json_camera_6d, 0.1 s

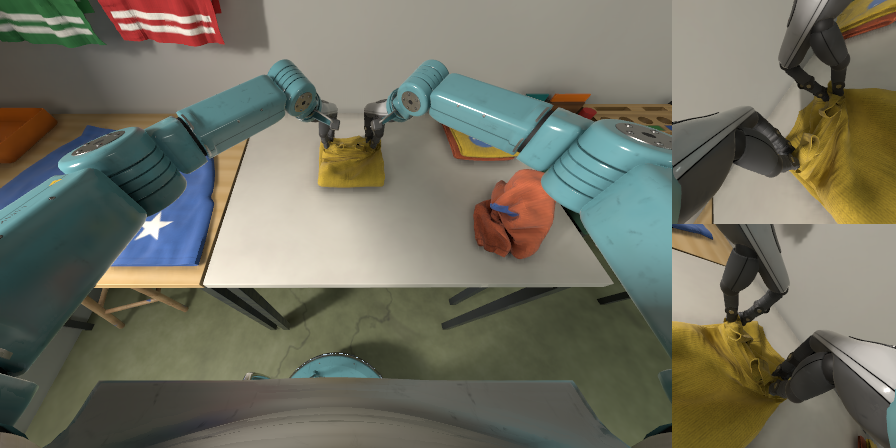R 97 -229 618, -3 48 88, -38 -82 43, 2, tips 15 34 125, 21 50 126, 8 51 125. L -22 -229 618, 2 48 88, -37 82 -44, 0, tips 17 -35 125, 22 -51 126, 8 -50 126. Base. Head 0 57. Camera 1242, 0 -54 -84
{"right": {"position": [0.097, -0.229, 0.618], "rotation": [-0.924, 0.323, -0.207, -0.382, -0.815, 0.435], "gripper": 0.002, "thumb": [0.015, 0.034, 0.125], "index": [0.021, 0.050, 0.126], "middle": [0.008, 0.051, 0.125]}, "left": {"position": [-0.022, -0.229, 0.618], "rotation": [0.927, 0.318, -0.200, -0.375, 0.817, -0.439], "gripper": 0.000, "thumb": [0.017, -0.035, 0.125], "index": [0.022, -0.051, 0.126], "middle": [0.008, -0.050, 0.126]}, "base": [0.000, 0.000, 0.000], "head": [0.000, 1.000]}

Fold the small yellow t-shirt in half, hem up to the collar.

{"right": {"position": [0.099, -0.233, 0.637], "rotation": [-0.925, 0.320, -0.202, -0.378, -0.820, 0.430], "gripper": 0.000, "thumb": [0.020, 0.072, 0.107], "index": [0.018, 0.027, 0.114], "middle": [0.005, 0.040, 0.119]}, "left": {"position": [-0.023, -0.232, 0.637], "rotation": [0.928, 0.317, -0.197, -0.372, 0.821, -0.432], "gripper": 0.000, "thumb": [0.020, -0.073, 0.107], "index": [0.018, -0.026, 0.114], "middle": [0.005, -0.039, 0.119]}, "base": [0.000, 0.000, 0.000], "head": [-0.003, 1.000]}
